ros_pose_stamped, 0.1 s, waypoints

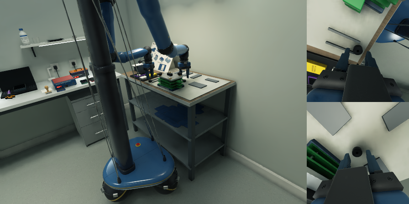R 534 -8 833, 0 0 -100, 89 -46 0, 46. L 342 216 839, 0 -1 -100, -97 -25 0, 46. Base. Camera -430 -992 1296, 49 76 -44, 81 -58 -10
right_pose: {position: {x: 0.5343, y: -0.0079, z: 0.8328}, orientation: {x: 0.854, y: 0.521, z: -0.002, w: 0.002}}
right_gripper: {position: 0.0462}
left_pose: {position: {x: 0.3421, y: 0.2161, z: 0.8387}, orientation: {x: 0.790, y: -0.613, z: 0.001, w: 0.003}}
left_gripper: {position: 0.0457}
base: {forward: 0.0000, left: 0.0000, turn_left: 0.000}

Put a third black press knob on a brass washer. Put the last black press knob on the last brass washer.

right_pose: {position: {x: 0.5342, y: -0.0081, z: 0.8331}, orientation: {x: 0.855, y: 0.519, z: -0.001, w: 0.002}}
left_pose: {position: {x: 0.3426, y: 0.2170, z: 0.8381}, orientation: {x: 0.792, y: -0.611, z: 0.000, w: -0.001}}
base: {forward: -0.0005, left: 0.0004, turn_left: 0.000}
